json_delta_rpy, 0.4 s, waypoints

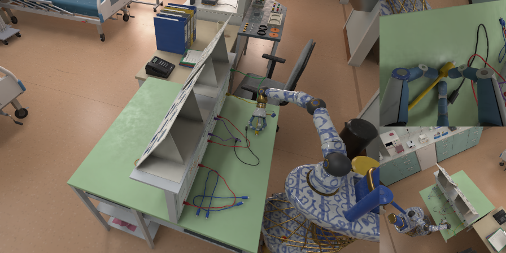R 434 -288 11, -8 66 -74, 81 48 34, 22, tips 0 -19 133, 17 10 132, -16 10 133. Base. Camera 524 792 1185, 21 -62 -75, -95 -32 0

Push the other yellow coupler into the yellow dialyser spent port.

{"arm": {"position": {"x": -0.6, "y": 0.1, "z": -1.0}, "grip": 0.10, "thumb": {"thumb_x": 0.0, "thumb_y": 4.4, "thumb_z": -0.2}, "index": {"index_x": -4.0, "index_y": -3.0, "index_z": 0.0}, "middle": {"middle_x": 4.1, "middle_y": -2.9, "middle_z": 0.0}}, "base": {"forward": -0.1, "left": 0.0, "turn_left": 0.0}}
